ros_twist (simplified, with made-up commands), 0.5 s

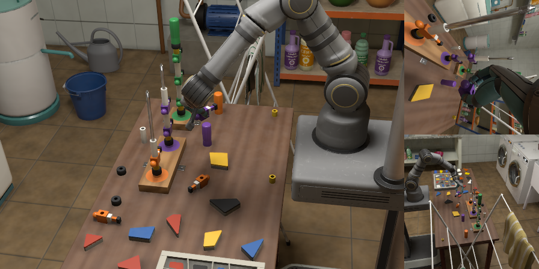R 440 -28 217, -35 -47 -81, 80 -60 0, 17, tips 13 25 104, 20 54 105, 6 54 105. Base. Camera 158 1237 1069, 18 -79 -58, -98 -19 -4

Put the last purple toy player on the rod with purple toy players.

twist: {linear: {x: 0.137, y: -0.090, z: 0.165}, angular: {x: 0.04, y: -0.02, z: 0.71}}
gripper: {position: 0.002}
thumb: {thumb_x: 0.000, thumb_y: 0.000, thumb_z: 0.000}
index: {index_x: 0.000, index_y: 0.000, index_z: 0.000}
middle: {middle_x: 0.000, middle_y: 0.000, middle_z: 0.000}
cmd_vel: {linear: {x: 0.000, y: 0.000}, angular: {z: 0.000}}
